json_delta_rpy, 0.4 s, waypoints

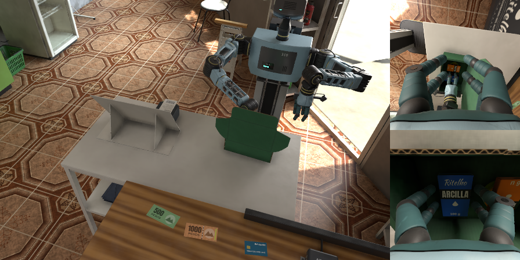R 504 -61 880, 0 0 -100, 2 100 0, 67, tips 19 -42 131, 19 42 131, -19 42 131, -19 -41 131. L 487 175 1106, 0 0 -100, 99 15 0, 29, tips 18 23 131, 19 -22 131, -19 -22 131, -19 22 131. Base. Camera 1683 69 2022, -69 -24 -68, -34 94 2

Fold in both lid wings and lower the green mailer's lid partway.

{"right": {"position": {"x": -3.8, "y": -15.9, "z": 101.8}, "rotation": {"roll": 0.1, "pitch": -0.1, "yaw": 9.1}, "grip": 0.61, "thumb": {"thumb_x": 0.0, "thumb_y": -0.1, "thumb_z": 0.0}, "index": {"index_x": 0.0, "index_y": 0.2, "index_z": 0.0}, "middle": {"middle_x": 0.0, "middle_y": 0.9, "middle_z": -0.1}, "ring": {"ring_x": 0.0, "ring_y": -1.2, "ring_z": 0.0}}, "left": {"position": {"x": 0.0, "y": 0.1, "z": 0.0}, "grip": 0.27, "thumb": {"thumb_x": 0.0, "thumb_y": 0.3, "thumb_z": 0.1}, "index": {"index_x": 0.0, "index_y": -0.7, "index_z": 0.1}, "middle": {"middle_x": 0.0, "middle_y": -1.1, "middle_z": 0.2}, "ring": {"ring_x": 0.0, "ring_y": 0.7, "ring_z": 0.1}}, "base": {"forward": 0.1, "left": 0.1, "turn_left": 0.0}}
